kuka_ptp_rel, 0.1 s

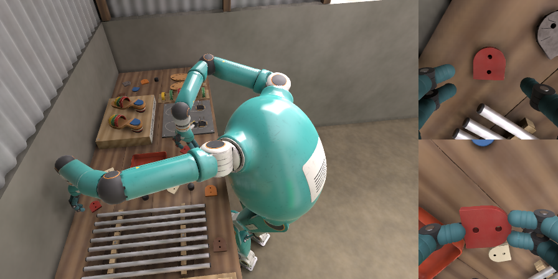R joints 126 20 -82 103 -81 80 111, 321 125 111, 0 1 -100, -100 3 0, 40, tips 0 -31 129, 12 26 130, -12 26 130. L joints 99 89 -91 73 -74 73 -101, 526 526 52, -1 1 -100, -26 -97 -1, 69, tips 0 43 143, 12 -43 145, -12 -43 145. Torso joints 403. Base. Camera -232 679 956, 43 -56 -71, -82 -57 -4

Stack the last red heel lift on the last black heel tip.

R: PTP_REL {A1 -0.01, A2 0.04, A3 0.01, A4 0.06, A5 -0.01, A6 0.00, A7 0.03}
R: GRIP(25.2)
L: PTP_REL {A1 0.03, A2 0.03, A3 0.00, A4 0.07, A5 -0.03, A6 0.01, A7 0.06}
L: GRIP(68.9)
